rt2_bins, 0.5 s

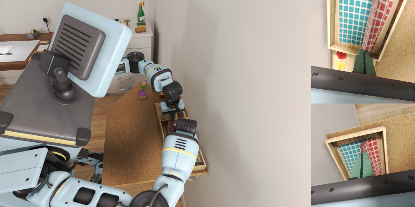R 562 -131 102, 8 0 -100, -100 0 -8, 2. L 560 79 103, 10 1 -100, -100 0 -10, 2. Base. Camera 367 -470 812, 12 68 -72, 99 -15 2

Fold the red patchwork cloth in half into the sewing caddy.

0 169 128 88 129 101 128 253 168 128 88 128 101 126 255 128 128 128
